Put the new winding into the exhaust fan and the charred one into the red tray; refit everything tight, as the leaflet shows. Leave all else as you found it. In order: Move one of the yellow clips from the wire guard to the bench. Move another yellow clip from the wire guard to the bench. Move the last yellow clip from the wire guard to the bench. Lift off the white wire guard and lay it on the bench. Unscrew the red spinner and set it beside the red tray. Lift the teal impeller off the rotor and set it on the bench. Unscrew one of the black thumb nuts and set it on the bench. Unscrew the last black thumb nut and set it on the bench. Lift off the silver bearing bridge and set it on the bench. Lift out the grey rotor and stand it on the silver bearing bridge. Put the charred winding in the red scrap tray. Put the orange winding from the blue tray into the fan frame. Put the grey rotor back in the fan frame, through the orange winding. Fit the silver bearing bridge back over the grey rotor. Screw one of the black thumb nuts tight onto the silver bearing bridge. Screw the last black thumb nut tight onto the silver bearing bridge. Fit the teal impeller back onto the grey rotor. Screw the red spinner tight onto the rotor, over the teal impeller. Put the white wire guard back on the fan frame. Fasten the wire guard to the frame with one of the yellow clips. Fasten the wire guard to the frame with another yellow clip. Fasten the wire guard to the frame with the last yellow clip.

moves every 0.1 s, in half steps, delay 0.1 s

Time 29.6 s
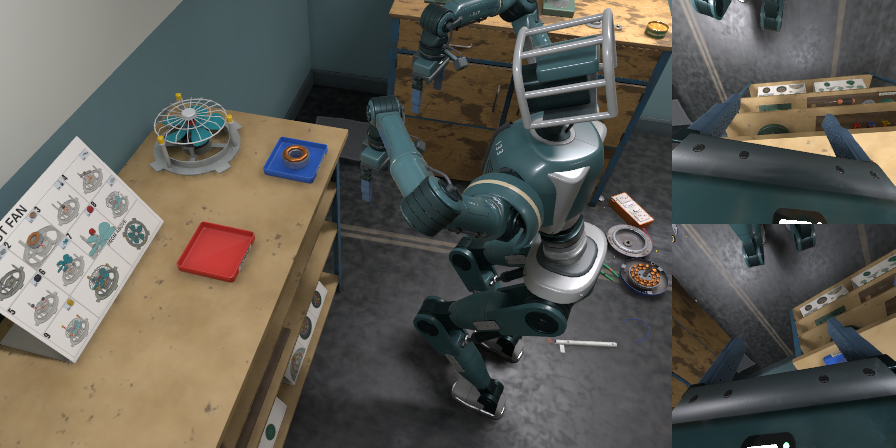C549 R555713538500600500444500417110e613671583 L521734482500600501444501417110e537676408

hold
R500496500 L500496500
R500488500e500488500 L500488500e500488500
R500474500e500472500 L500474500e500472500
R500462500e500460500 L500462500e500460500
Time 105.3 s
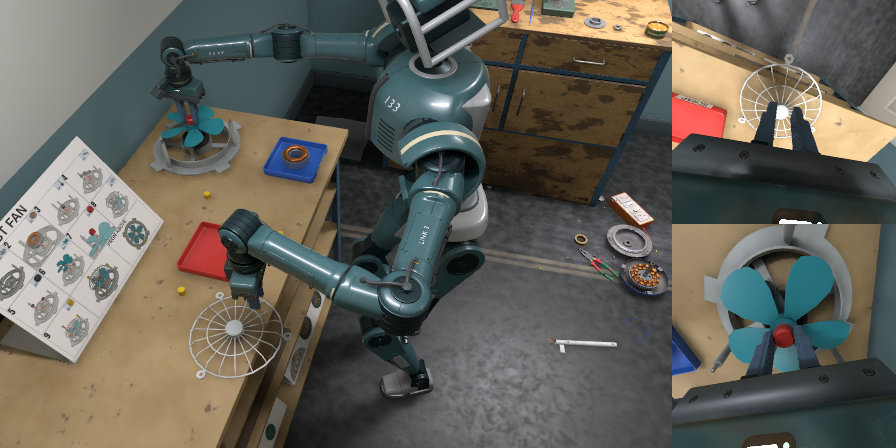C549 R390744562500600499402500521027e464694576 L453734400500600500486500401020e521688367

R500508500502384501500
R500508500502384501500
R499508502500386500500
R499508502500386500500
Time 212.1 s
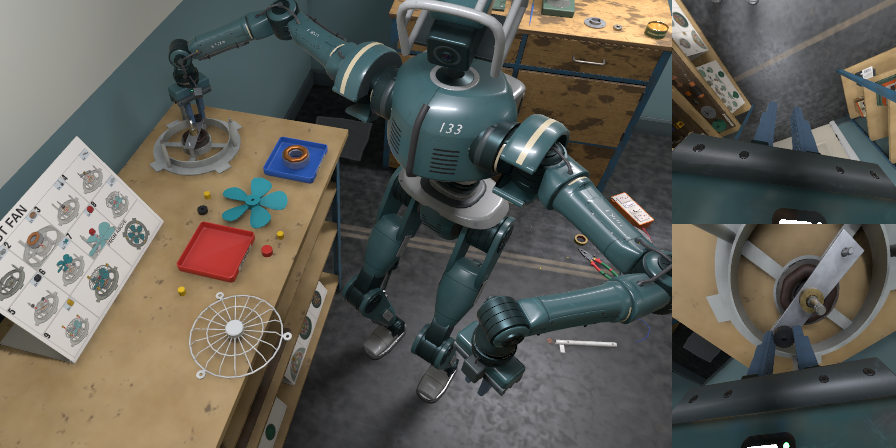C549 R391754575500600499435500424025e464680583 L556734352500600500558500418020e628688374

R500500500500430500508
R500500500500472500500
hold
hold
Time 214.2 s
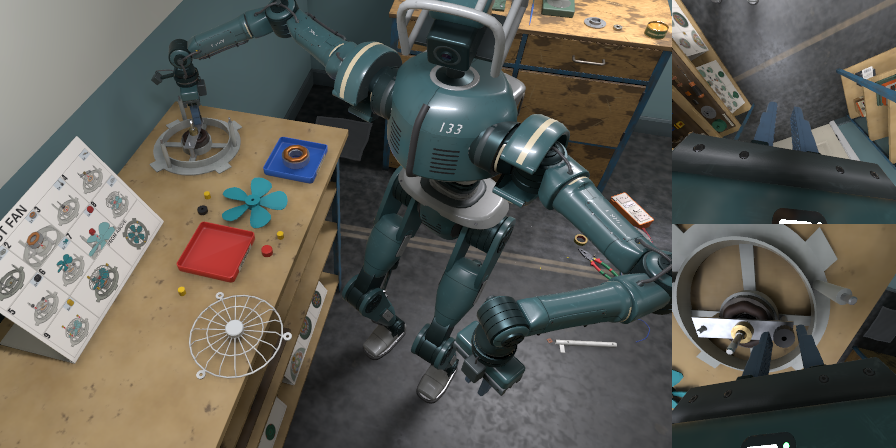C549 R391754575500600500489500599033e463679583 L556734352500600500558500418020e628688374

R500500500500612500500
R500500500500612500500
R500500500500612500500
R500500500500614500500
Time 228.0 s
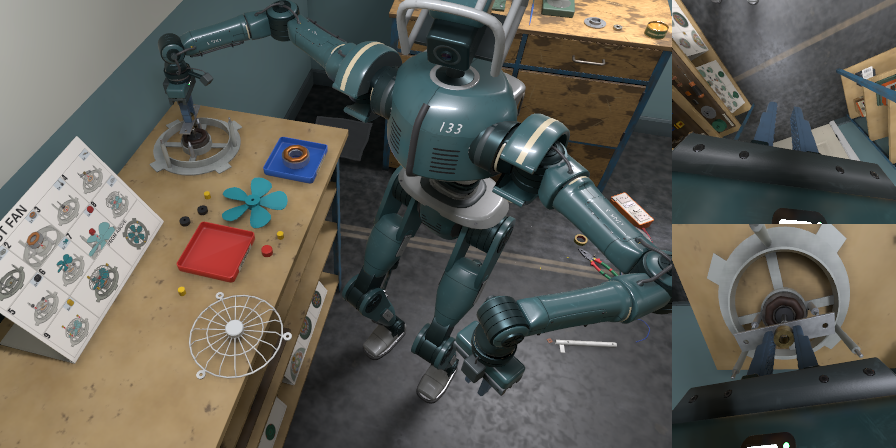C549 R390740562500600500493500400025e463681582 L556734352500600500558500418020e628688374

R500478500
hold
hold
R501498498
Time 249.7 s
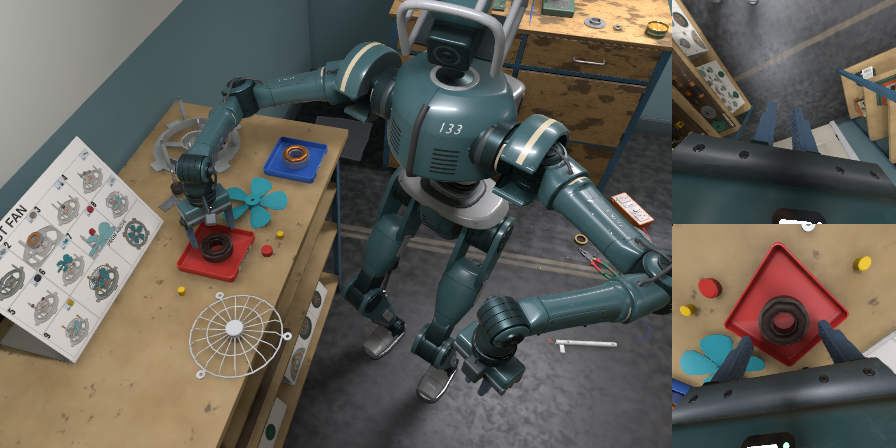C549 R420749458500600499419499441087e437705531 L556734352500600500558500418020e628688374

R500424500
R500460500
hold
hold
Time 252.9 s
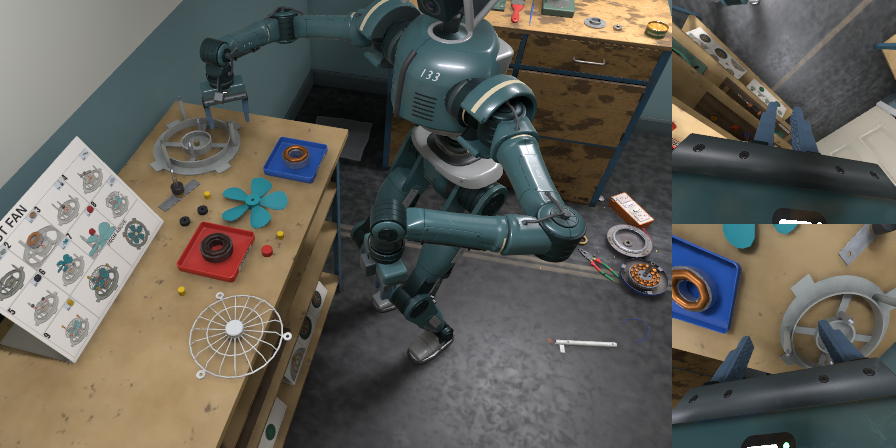C549 R422737548500600500405500470087e459700610 L517734404500600500529500404020e593688402

R575508490500486500500
R593514487500482500500
R591520486500482500500
R589528487500482500500
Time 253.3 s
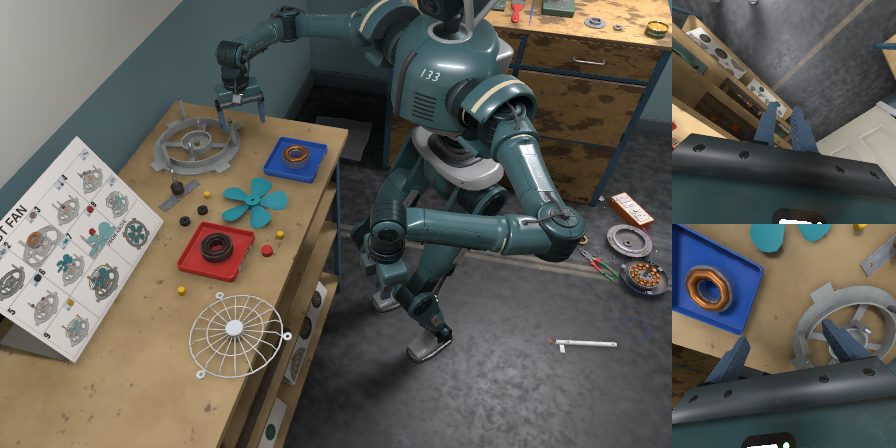C549 R434738546499600500407499462097e461701614 L517734404500600500529500404020e593688402

R589534487501482498500
R593538487499482497500
R596542486499482497500
R583542488500482500500
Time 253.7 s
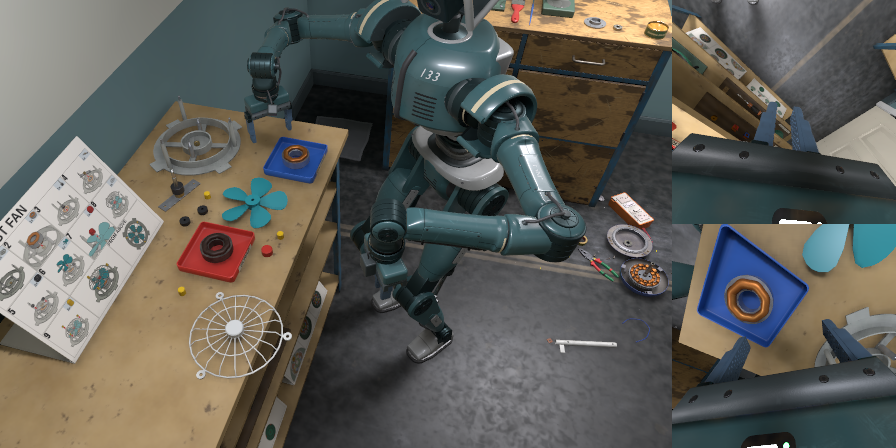C549 R452745543499600500413499450097e463704616 L517734404500600500529500404020e593688402

R563540491500484500500
R534536494
R512530500501496498500
R500518500
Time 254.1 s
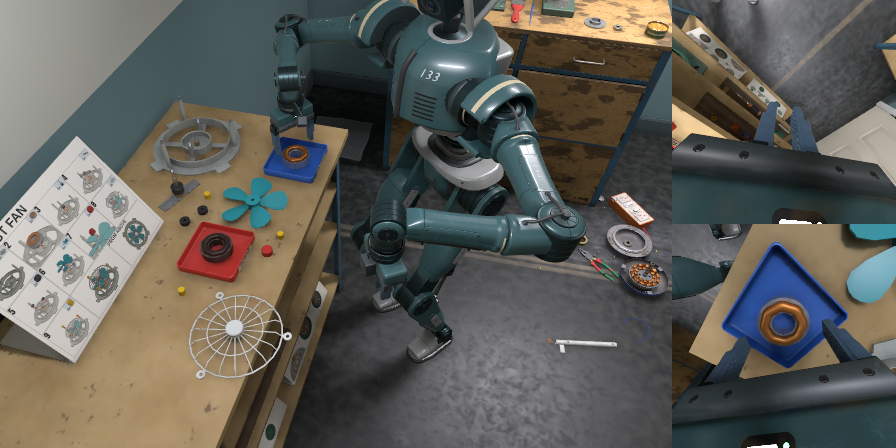C549 R466753541499600500419499442097e464708616 L517734404500600500529500404020e593688402

hold
R500500500
hold
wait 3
R498498499
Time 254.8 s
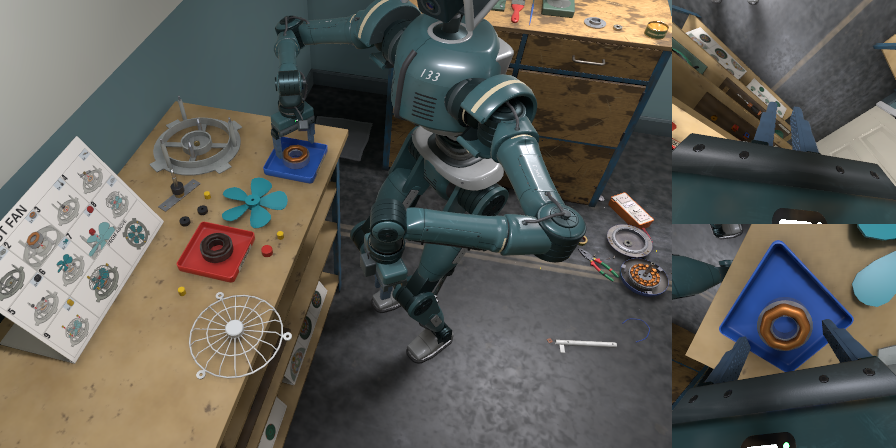C549 R466756541499600500419500441097e464709616 L517734404500600500529500404020e593688402

hold
hold
hold
R501510498498500499500
R501520498498500499492
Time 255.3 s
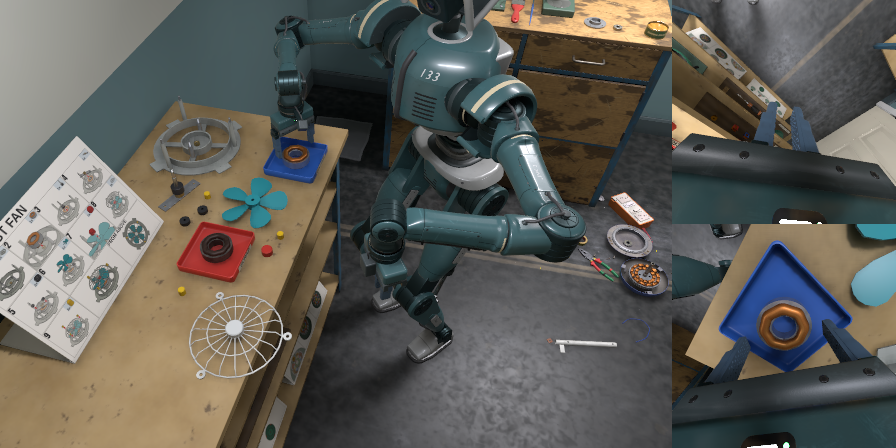C549 R465755541499600500419500441097e464709616 L517734404500600500529500404020e593688402

R500532500
R500536500
R500526500
hold
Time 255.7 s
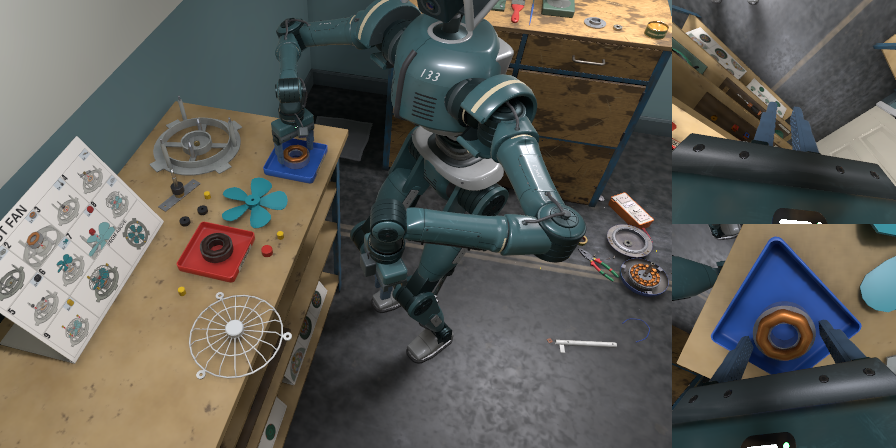C549 R466762541500600500419500441089e465711616 L517734404500600500529500404020e593688402

R500502500
R500502500500500500460
R500500500500500500460
R500500500500500500460
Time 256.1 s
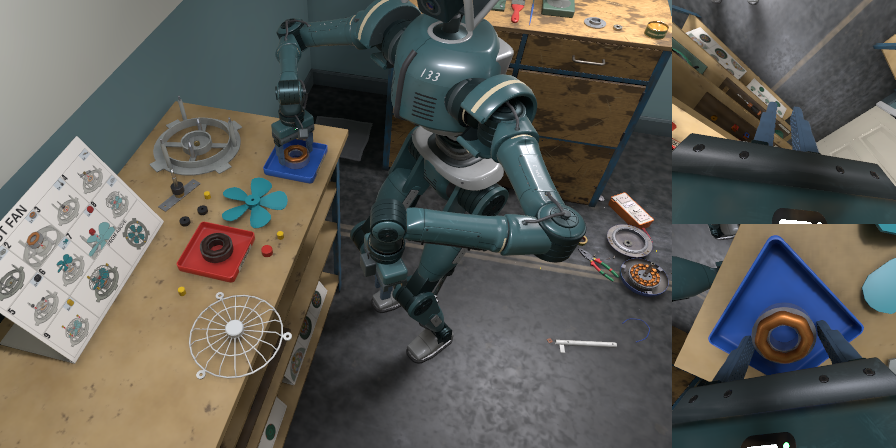C549 R465763541500600500419500441080e465711616 L517734404500600500529500404020e593688402

R500500500500500500490
R500498500500500500490
R500492500500500500490
R500486500
R498482499
R498484499
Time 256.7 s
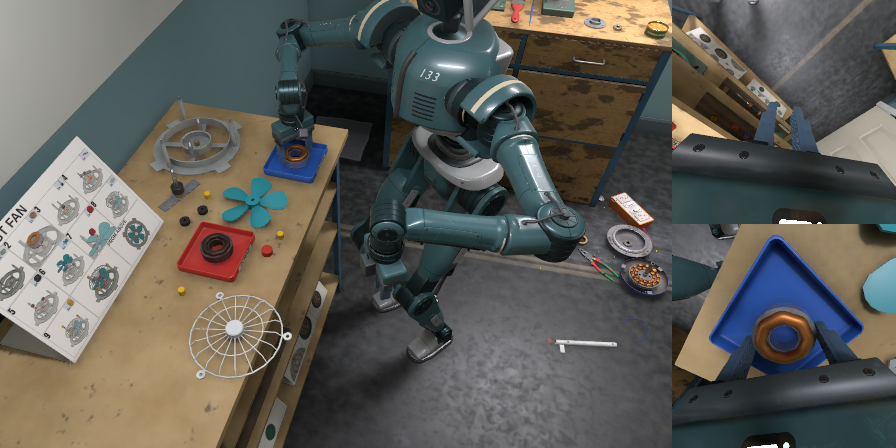C549 R465762541500600500419500441079e465711616 L517734404500600500529500404020e593689402

R500482500
R500472500
R501464498
R501460498
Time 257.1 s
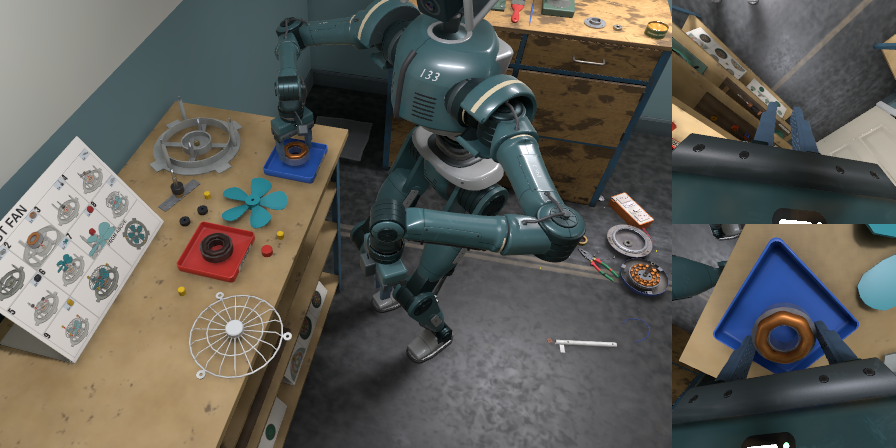C549 R465759541500600500419500441079e465710616 L517734404500600500529500404020e593688402

R501454498
R500450500
R500464500
hold
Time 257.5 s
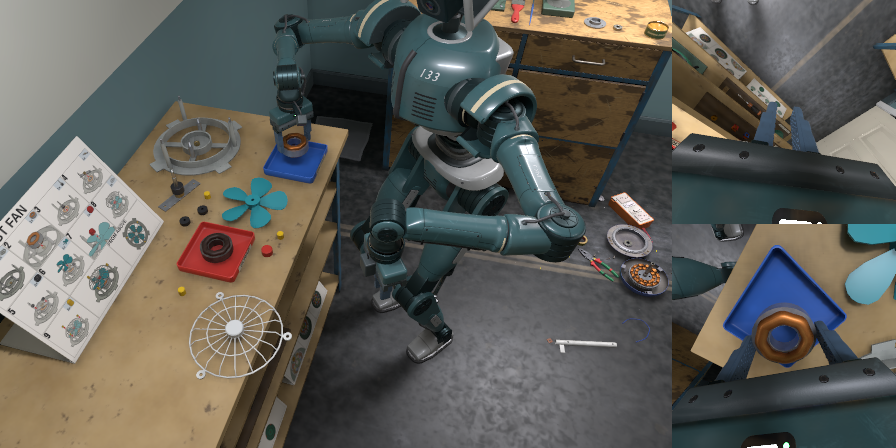C549 R465750541500600500419500441079e464707615 L517734404500600500529500404020e593688402

hold
R500496500
B501501501
B504504507
B511511517
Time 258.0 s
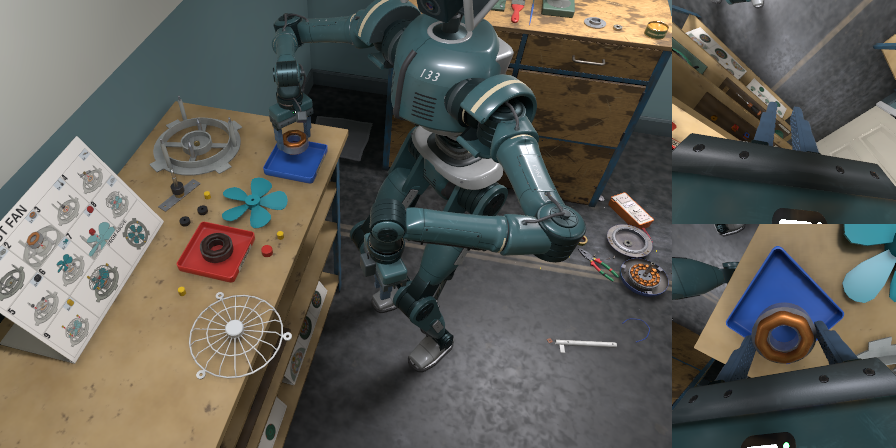C549 R465749541500600500419500441079e463707615 L517734404500600500529500404020e593688402

B519519530
B526526542
B530531550
B533535555
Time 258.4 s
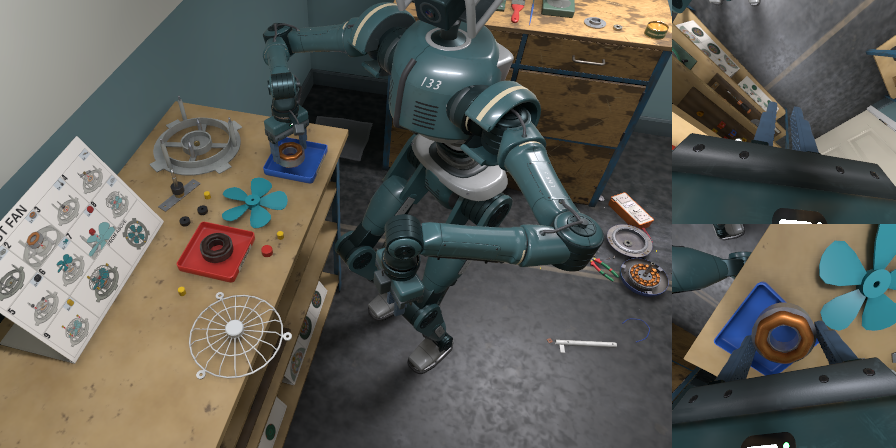C549 R463749524500600500424500435079e455707598 L525734391500600500536500407020e600688395

B534536556
B533534554
B529531549
B525526542
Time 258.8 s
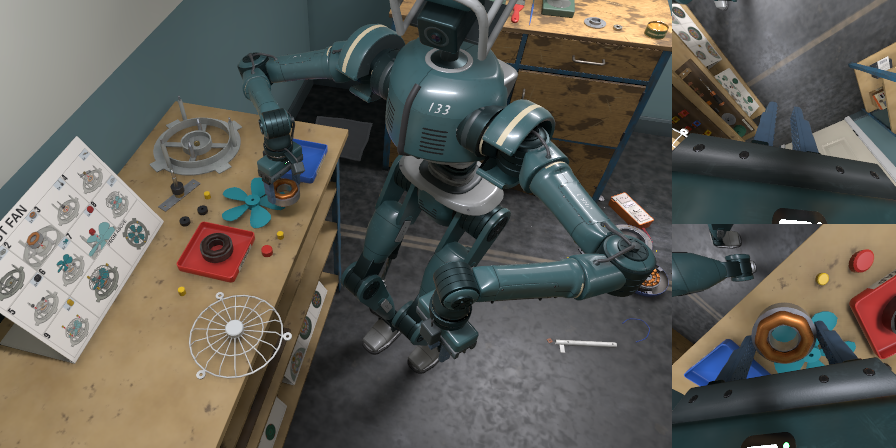C549 R461749487500600500435500424079e442707559 L544735366500600500551500414020e618688382

B518519531
B511511518
hold
hold
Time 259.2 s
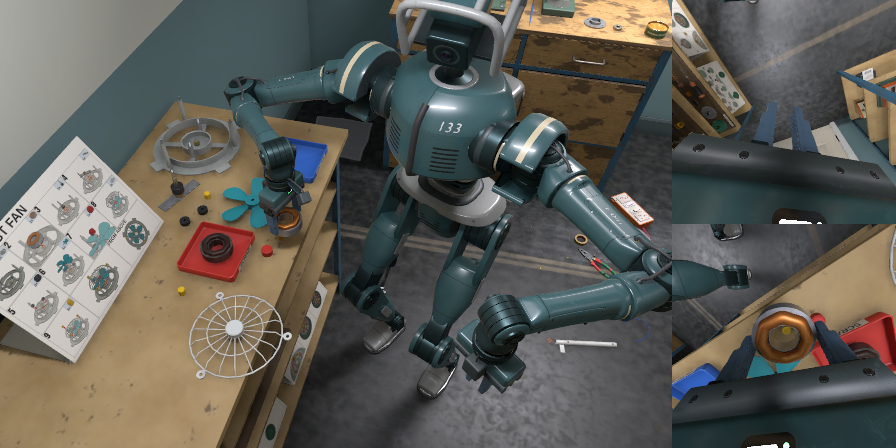C549 R464749465500600500443500418079e437707535 L557735353500600500559500419020e629688376

hold
hold
hold
hold
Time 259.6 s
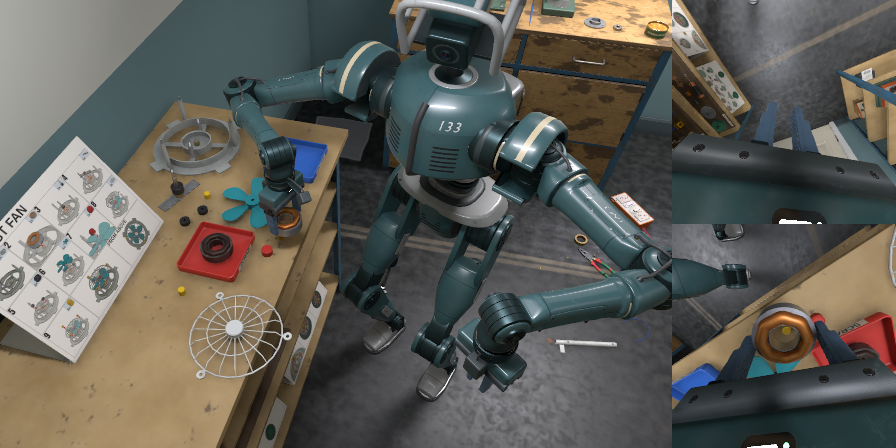C549 R463749466500600500443500418079e437707536 L557734354500600500559500419020e629688376

hold
R474492533500504500500
R448490569500506500500
R433488588500508500500
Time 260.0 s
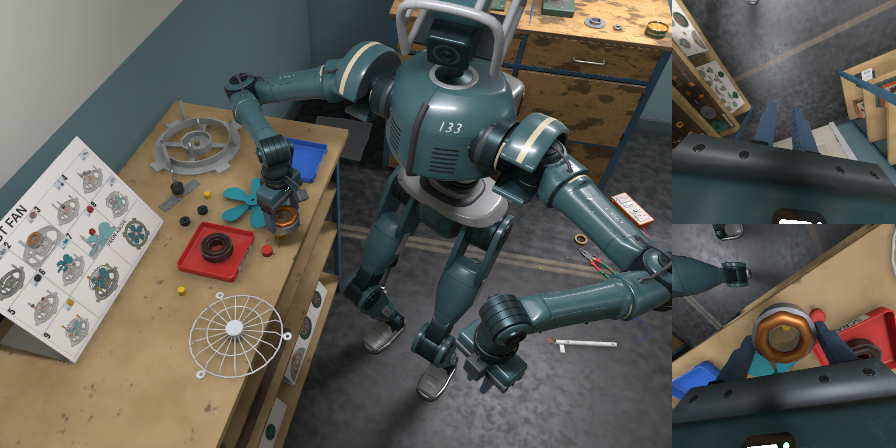C549 R460749470500600500441500419079e437706538 L557735353500600500559500419020e629688376

R435486587500508500500
R435486585502510501500
R435488585501510503500
R435488585502508501500
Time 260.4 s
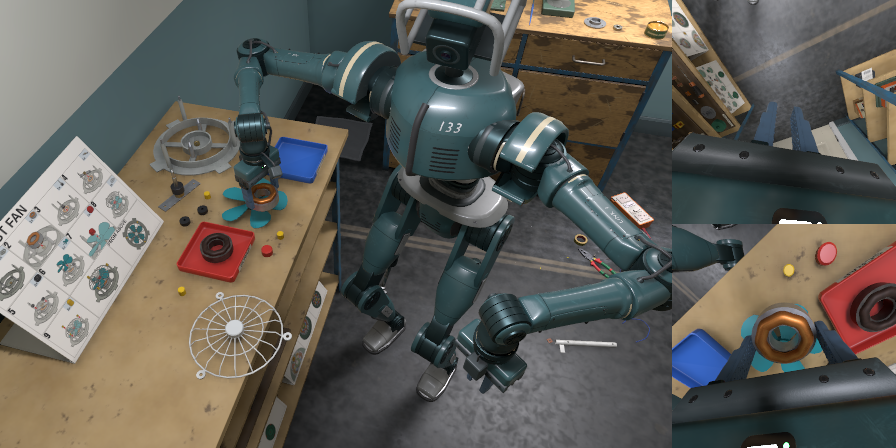C549 R446747488500600500437500423079e444695561 L557734353500600500559500419020e629688376

R435488585502508501500
R436488583500508500500
R436488583499510502500
R435486585501510503500
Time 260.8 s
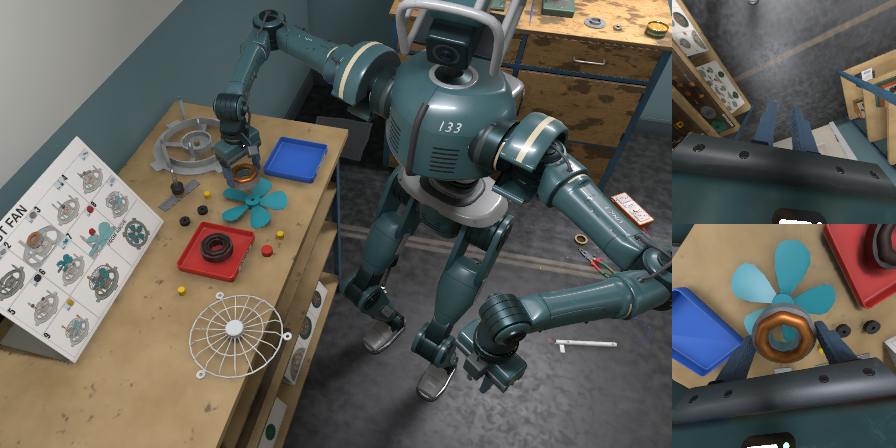C549 R433746506500600499432500426079e454684576 L557734353500600500559500419020e629688376

R435486585502508501500e537474531
R435486585502508501500
R435488585500508500500
R436488586502508501500
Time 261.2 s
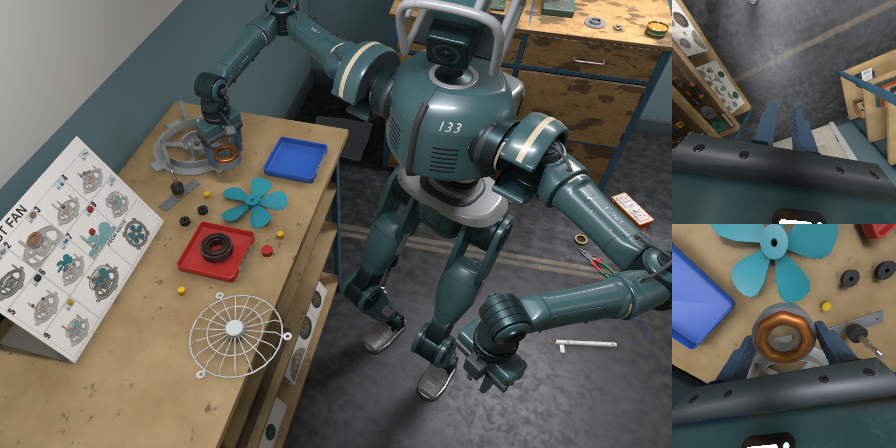C549 R419744523500600500428500431079e462677583 L557734353500600500559500419020e629689376

R436488586502508501500
R435488585502510501500
R435488585500510500500
R434490586499508502500
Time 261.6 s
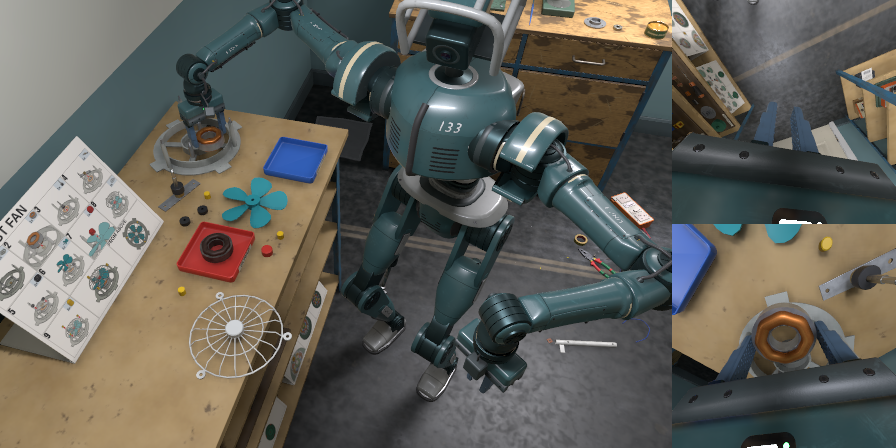C549 R406743541500600500424500436079e466674585 L557734353500600500559500419020e629689376

R434494586501508503500
R439500580502508501500
R449504568502508501500
R471502538
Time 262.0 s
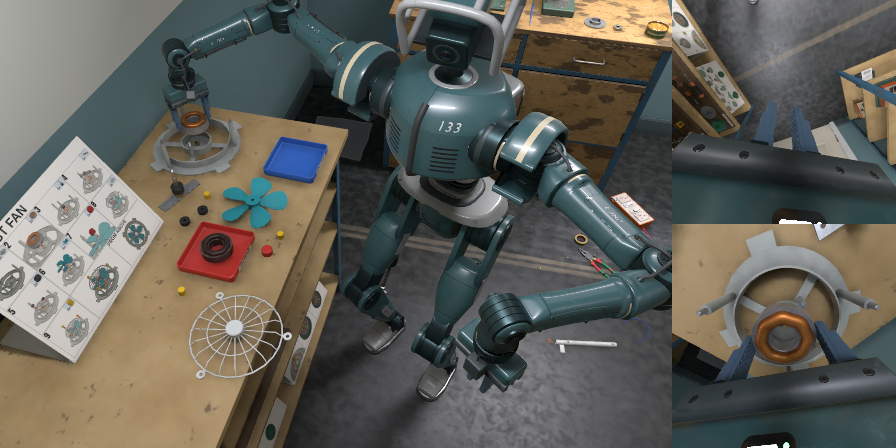C549 R393743559500600499420500440079e464676584 L557734353500600500559500419020e629689376

R490498513
R501494498500500500500
hold
hold
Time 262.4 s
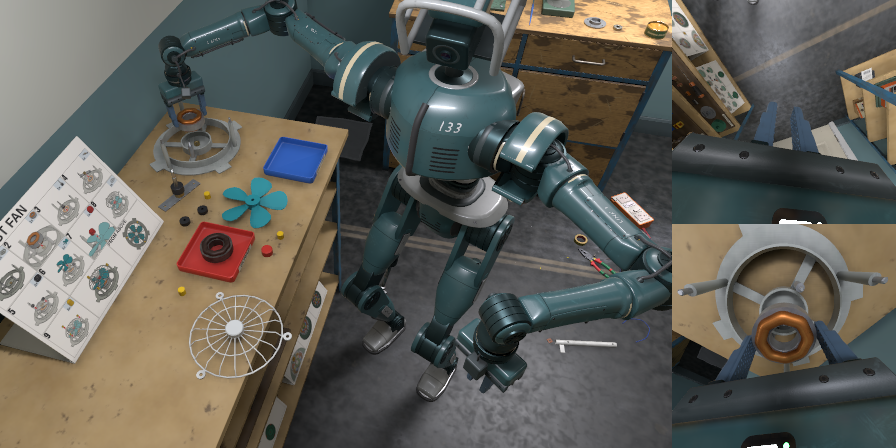C549 R390744562500600500419499441079e462677583 L557734353500600500559500419020e629689376

R501514498
R502532497
R504544498501500498500
R502538497
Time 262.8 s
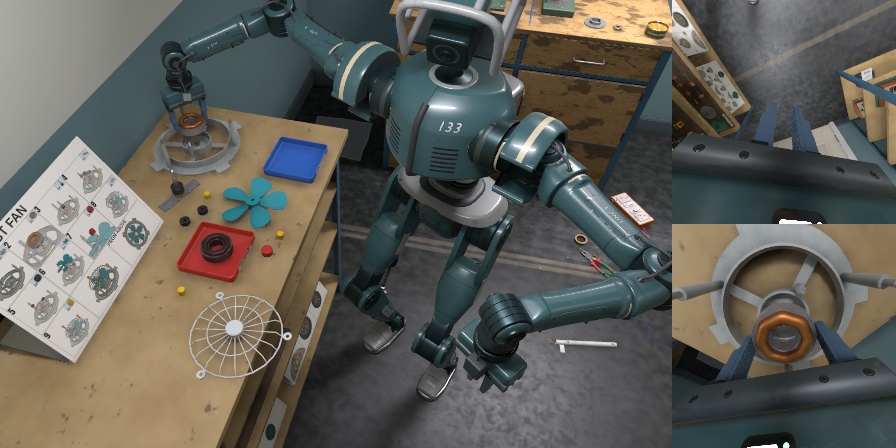C549 R390749561500600500419499441079e461677582 L557734353500600500559500419020e629689376

R501520498500502500500
hold
R502494501
hold
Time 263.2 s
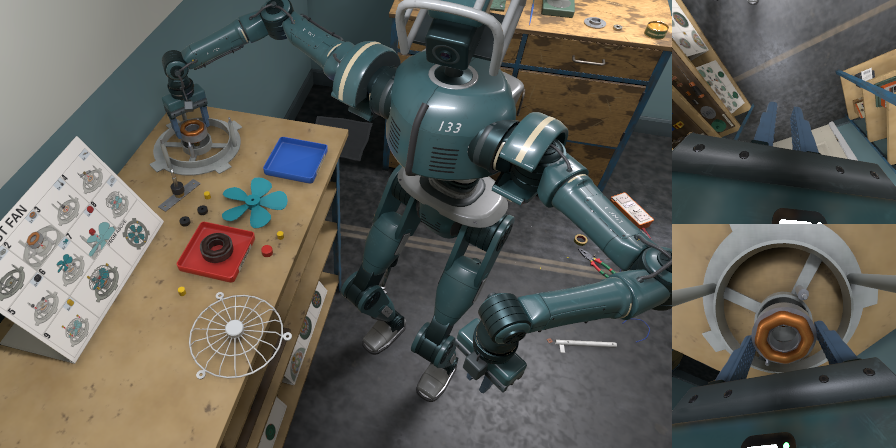C549 R390754561500600500419500442079e460679581 L557734353500600500559500419020e629689376

R503496499
R503504499
R503512499
R502516501
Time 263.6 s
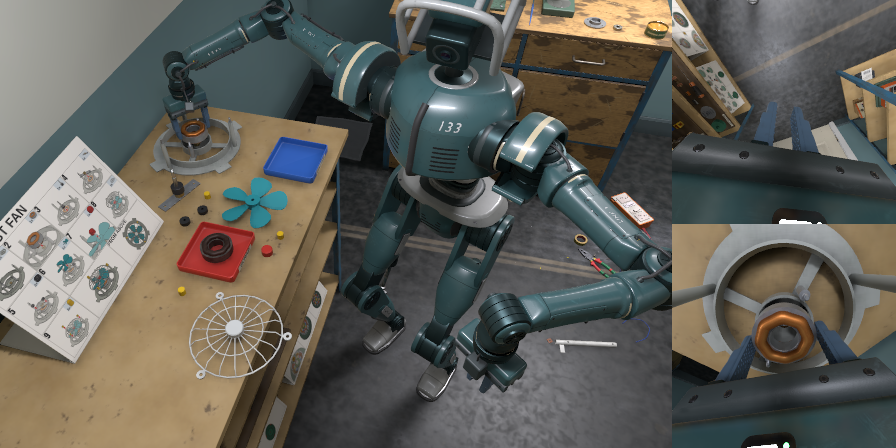C549 R390755561500600500419500442079e460679581 L557734353500600500559500419020e629689376

R502516501
R502510501
R501504498
R500502500
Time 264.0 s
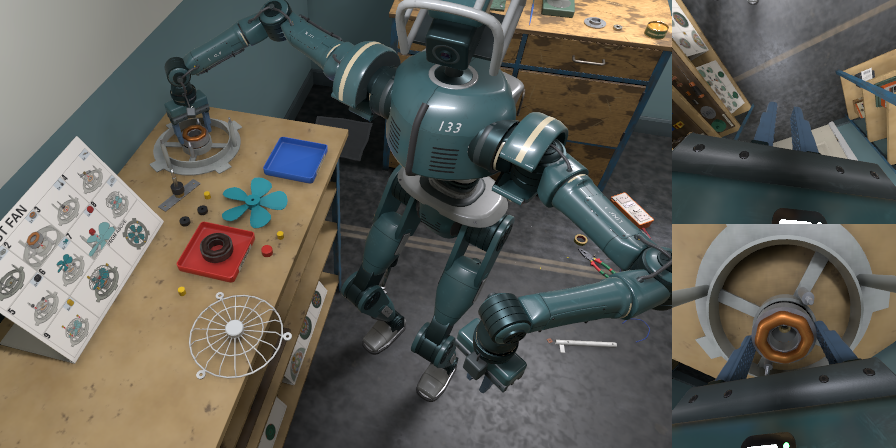C549 R390759561500600500419500442079e459679581 L557734353500600500559500419020e629689376

R501502498
hold
hold
hold
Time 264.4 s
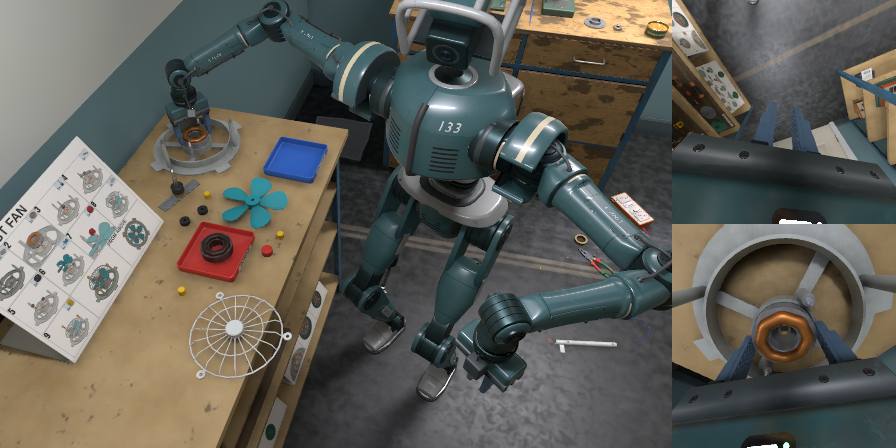C549 R390760561500600500419500442079e459680580 L557734353500600500559500419020e629689376

hold
hold
R502494501
hold
R503492502
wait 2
R502494501
hold
R502498501
R503500502
R503504502
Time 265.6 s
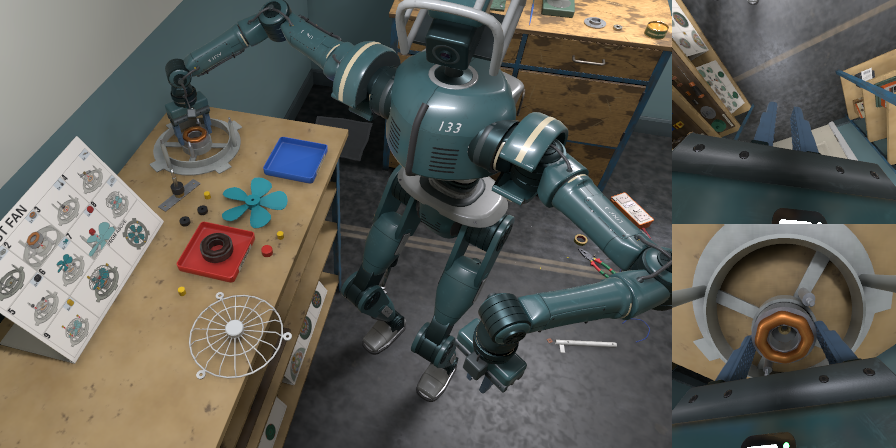C549 R390760561500600499419499442079e459680580 L557734353500600500559500419020e629688376

R503504502
hold
hold
R503500502500500500510
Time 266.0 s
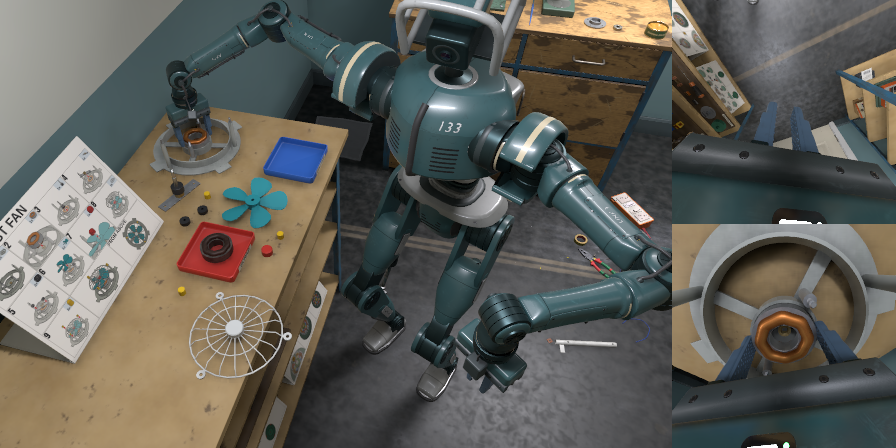C549 R390762561500600499419499442079e459680580 L557734353500600500559500419020e629688376

R503500502500500500508
hold
hold
R498498499
R501478498
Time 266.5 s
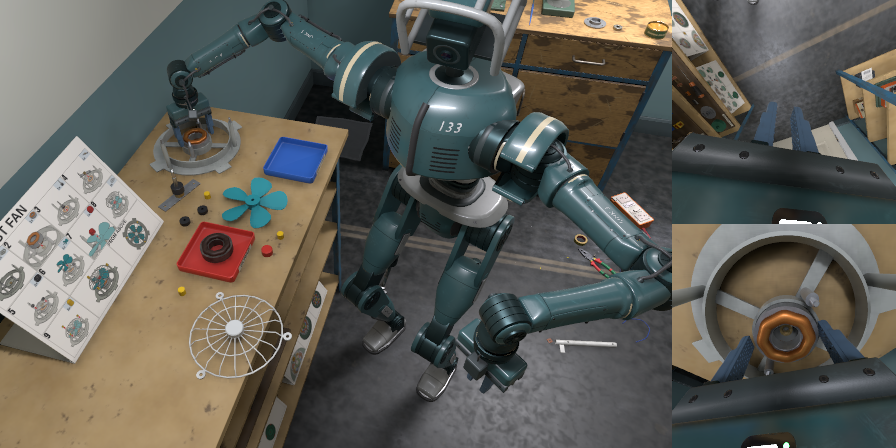C549 R391762562500600499419499442087e459680580 L557734353500600500559500419020e629688376

R499454497500500500460e510500510
R499428495500500500460e512496511
R498414487500500500460
R499416474501500498460
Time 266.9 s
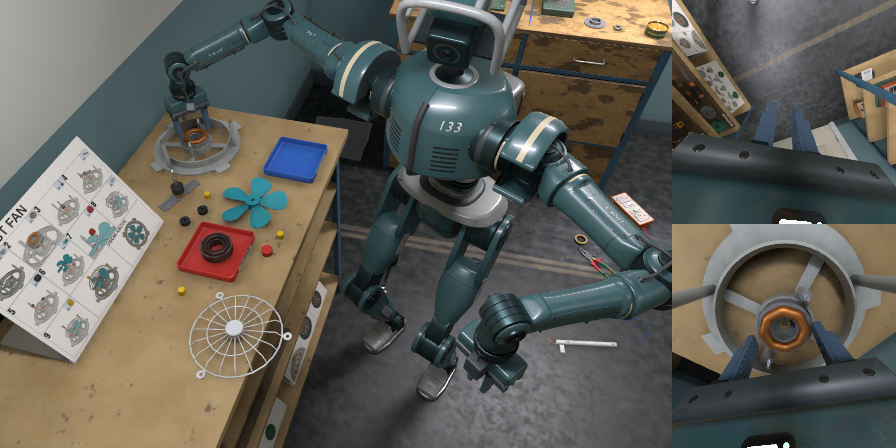C549 R390753561499600499419499442069e461679582 L557734353500600500559500419020e629688376

R496426459500500500464
R494442443
R495456430
R494472415
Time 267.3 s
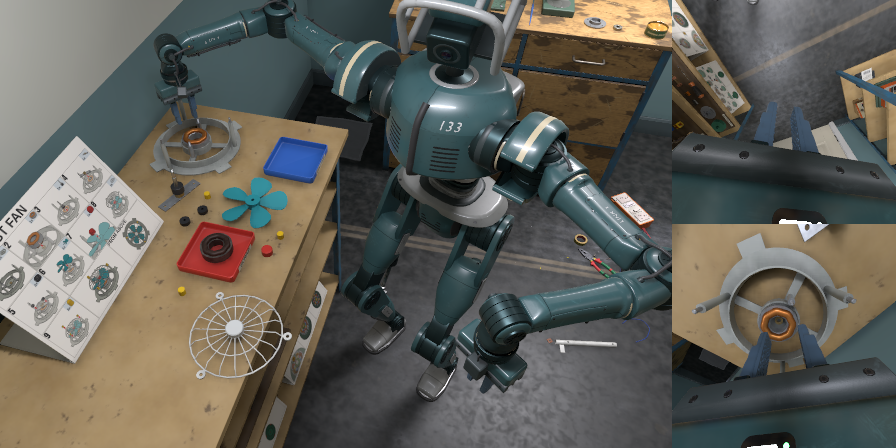C549 R390737553499600499419499442033e460679581 L557734353500600500559500419020e629688376

R491484407
R491494400
R492500398
R492506403
